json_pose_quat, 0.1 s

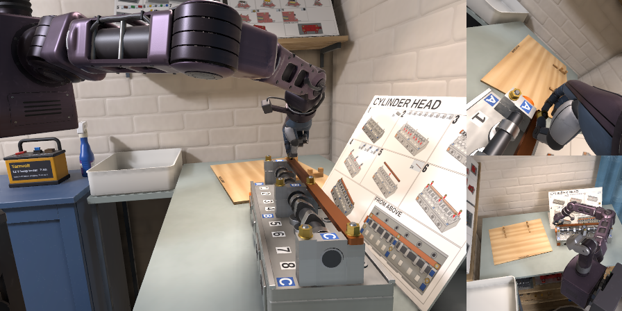R 455 -404 131, 0 0 -100, 76 65 0, 3, tips 15 28 90, 16 49 93, 5 37 59, -8 35 53, -19 34 47. Base. Camera -168 -767 294, 73 65 -21, 65 -76 -5
{"arm": {"position": [0.455, -0.404, 0.131], "rotation": [0.002, 0.419, 0.908, -0.001], "gripper": 0.003, "thumb": [0.015, 0.028, 0.090], "index": [0.016, 0.049, 0.093], "middle": [0.005, 0.037, 0.059], "ring": [-0.008, 0.035, 0.053], "little": [-0.019, 0.034, 0.047]}, "base": [0.000, 0.000, 0.000]}

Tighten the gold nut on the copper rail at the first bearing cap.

{"arm": {"gripper": 0.009, "thumb": [0.016, 0.024, 0.090], "index": [0.015, 0.054, 0.093], "middle": [0.005, 0.037, 0.058], "ring": [-0.008, 0.035, 0.052], "little": [-0.018, 0.034, 0.048]}}
